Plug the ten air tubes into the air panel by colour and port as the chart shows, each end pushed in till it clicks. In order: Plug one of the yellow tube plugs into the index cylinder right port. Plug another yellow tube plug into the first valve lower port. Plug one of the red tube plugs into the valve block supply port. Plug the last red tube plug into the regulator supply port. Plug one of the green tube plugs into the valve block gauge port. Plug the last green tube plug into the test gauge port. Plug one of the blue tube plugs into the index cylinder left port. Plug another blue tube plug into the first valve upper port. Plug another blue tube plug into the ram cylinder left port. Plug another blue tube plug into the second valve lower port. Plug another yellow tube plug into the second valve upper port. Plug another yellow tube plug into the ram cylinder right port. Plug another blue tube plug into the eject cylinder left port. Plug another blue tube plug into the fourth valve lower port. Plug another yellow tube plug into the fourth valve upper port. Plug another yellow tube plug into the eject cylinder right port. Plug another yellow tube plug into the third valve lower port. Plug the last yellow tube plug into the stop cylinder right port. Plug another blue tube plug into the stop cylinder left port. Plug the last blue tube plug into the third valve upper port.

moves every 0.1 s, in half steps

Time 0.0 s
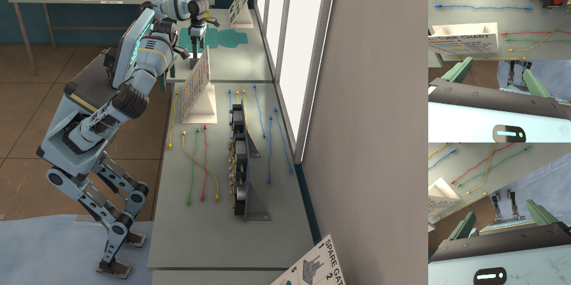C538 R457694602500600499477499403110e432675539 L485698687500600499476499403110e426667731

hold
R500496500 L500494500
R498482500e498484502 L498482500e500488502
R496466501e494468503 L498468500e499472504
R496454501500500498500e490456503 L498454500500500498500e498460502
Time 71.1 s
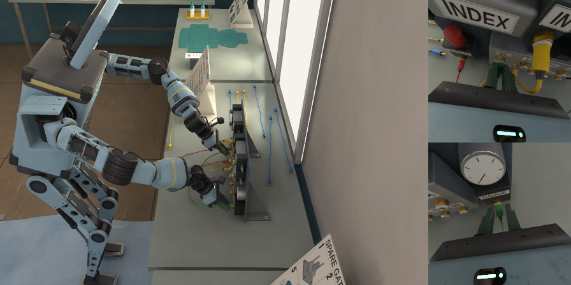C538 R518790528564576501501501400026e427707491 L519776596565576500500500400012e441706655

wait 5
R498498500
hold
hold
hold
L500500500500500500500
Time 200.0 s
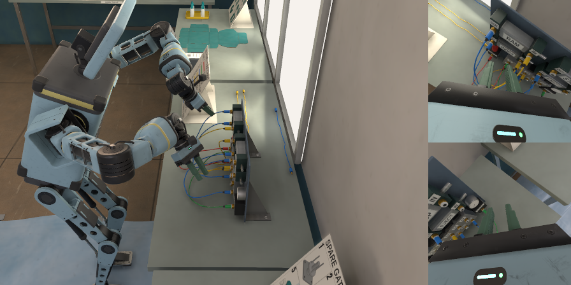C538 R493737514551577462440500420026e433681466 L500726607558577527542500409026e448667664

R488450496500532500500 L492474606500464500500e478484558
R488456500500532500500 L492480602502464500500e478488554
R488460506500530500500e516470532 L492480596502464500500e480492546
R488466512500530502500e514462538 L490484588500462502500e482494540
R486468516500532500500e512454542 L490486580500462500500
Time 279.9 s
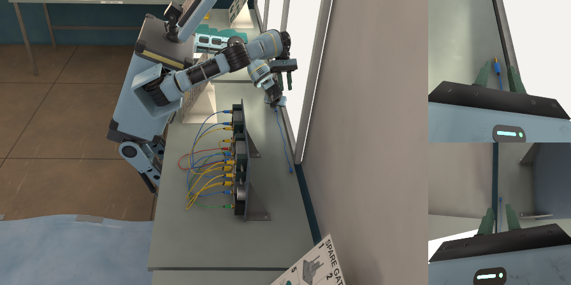C538 R582715629512577438402500480026e524665605 L593794723523576560593500464037e531712735

L504536508e494536498
L502528504
L502518500
L500512500
hold
hold
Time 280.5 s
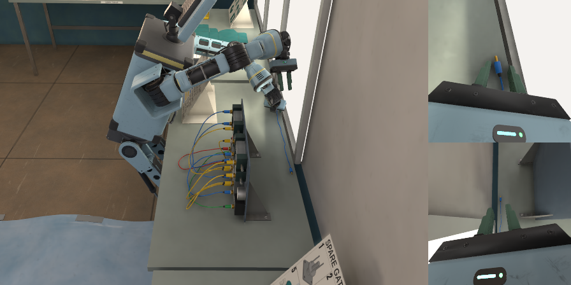C538 R582714628512577438402500480026e524665605 L593800723523576560593500464037e530719734

L500504502500500500463
hold
hold
hold
hold
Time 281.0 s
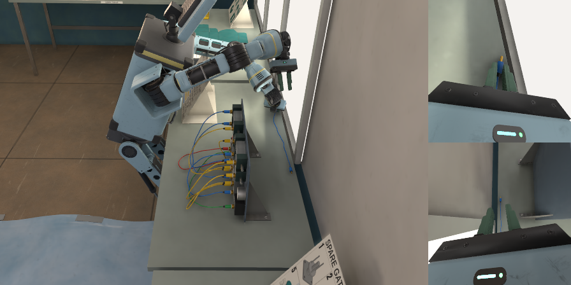C538 R582715628512577438402500480026e524665605 L593800723524576560593500464012e530719734

hold
L498488502
L494474504
L476470514
L452480528
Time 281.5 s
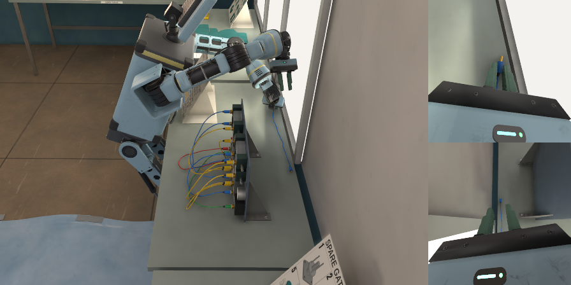C538 R582715628512577438402500480026e524665605 L589795726524576560593500463012e530715738

L438486540e494464570
L430492542
L434494538e482488570
L444494534e480500562
L458496526
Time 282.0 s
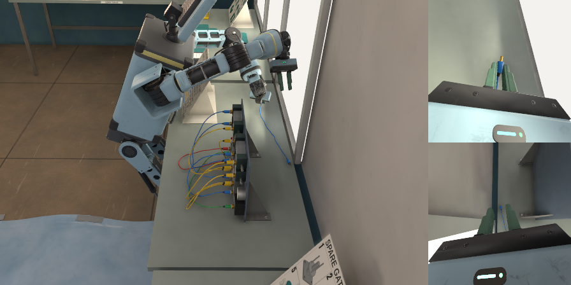C538 R582714629512577438402500480026e524665605 L574793735524576560593500463012e527710757

L470498518
L486498508
L496500502
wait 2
B500501500
B500506500
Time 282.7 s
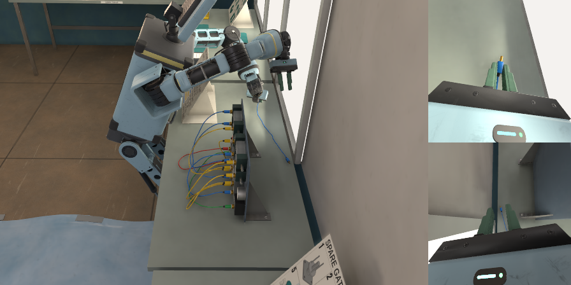C538 R582715628512577438402500480026e524665605 L570793737524576561593500464012e525709760

B500513500
L500502504498500500500 B501520500
B501525500
B501529500
B501532500
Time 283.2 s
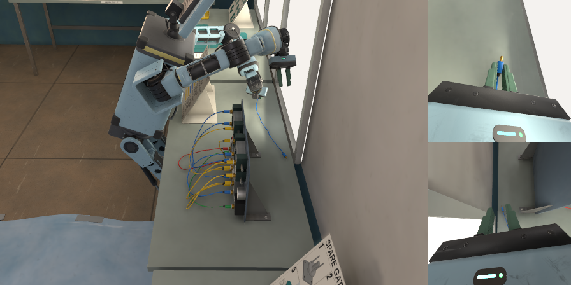C538 R582715640512577438402500480026e524665616 L570793748523576560593500464012e525709772

B501534500
B501534500
B501532499
B501530499
B501526500
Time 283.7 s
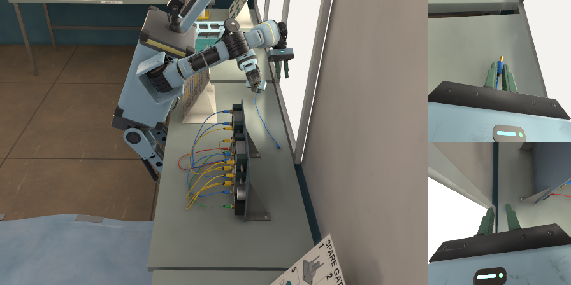C538 R582715656512577437402500480026e525665634 L571793765524577560593500463012e526709790

B501520500
B501514500
L500498496 B500508500
hold
hold
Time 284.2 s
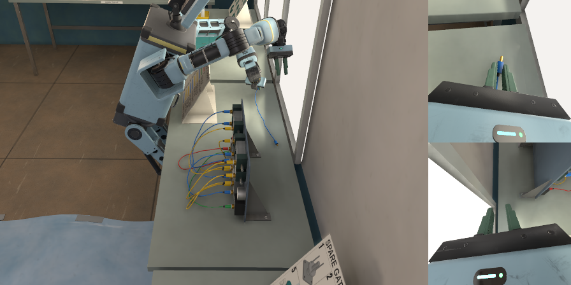C538 R583715665512577437402500480026e525665641 L571793773524577560593500463012e526709797

hold
hold
hold
hold
hold
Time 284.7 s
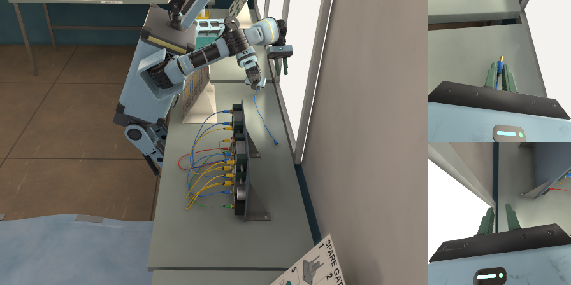C538 R583715664512577437402500480026e525665641 L571793773524576560593500463012e526709796

hold
R500520506 L496500506
R500542512 L492500516
R498566520 L488500524
R498578524 L486498528
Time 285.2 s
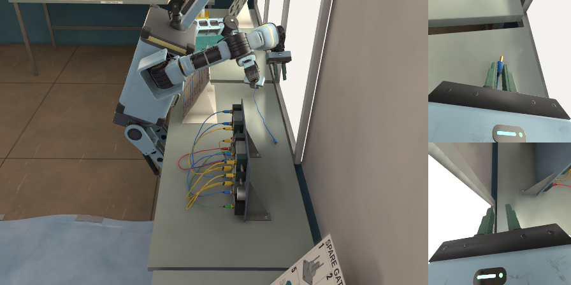C538 R582725667512577437402500480026e527669642 L569793776524576560593500463012e525709799

R498588526e516542522 L484498530e484502534
R498592526e514544526 L484498532e480510538
R498594526e514552528 L482498534e480508536
R498594526e514556530 L482498534
R498596526e510558532 L482498534
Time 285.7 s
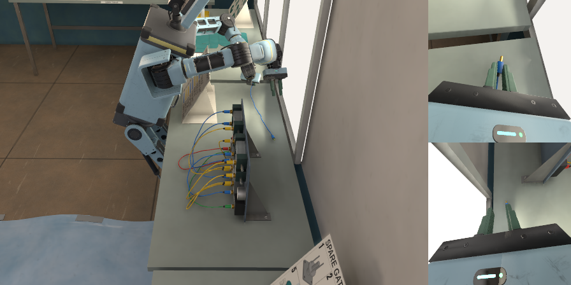C538 R582748674512577437402500481026e531683649 L565792784524576560593500463012e520709809

R498596528500500500500 L482498532
R498594526 L484498532
R498594524 L482500534
R500590512 L482498534
R500584500 L482498532
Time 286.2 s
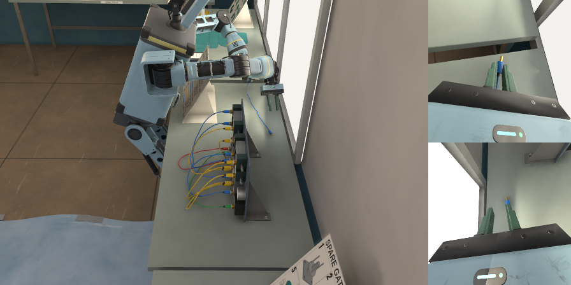C538 R581776680512577437402499481026e531701658 L560792794524576560593500463012e514708817

R502570490500500498500 L484500528e476510528
R502554488 L488500524e476514526
R502536490 L490500520
R502522494 L494498514
L496500506502500500500
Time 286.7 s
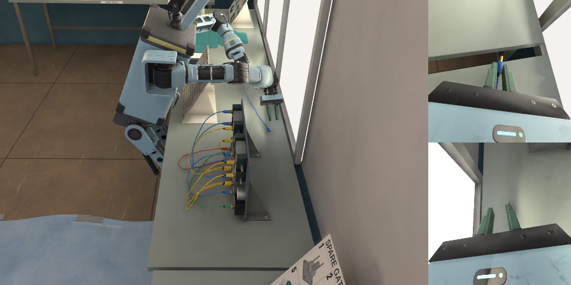C538 R582787677512577437402500481026e531710659 L557792799524576560593500463012e509709823

R500504500
hold
L500500500
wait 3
R488518496
R478536494498498500500
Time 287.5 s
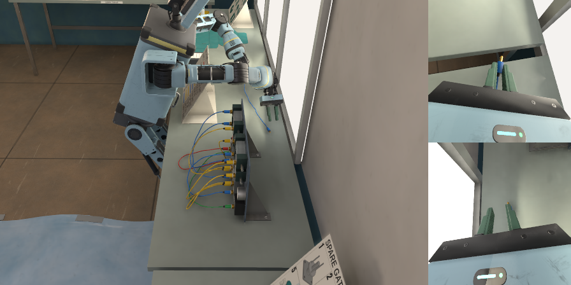C538 R581789677513577437402500481026e531711658 L557791800524576561593500464012e509709822

R476548494e498534486
R480546494e498542484
R484538494
R490528498
R496520500
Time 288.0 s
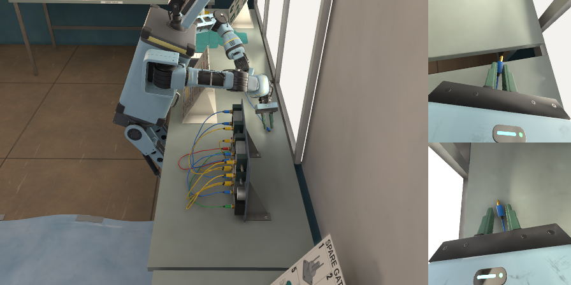C538 R576799676513576437402500480026e530719656 L557791800524576561593500464012e509710823

R500512500
R500506500
hold
R500502500500500500474
hold
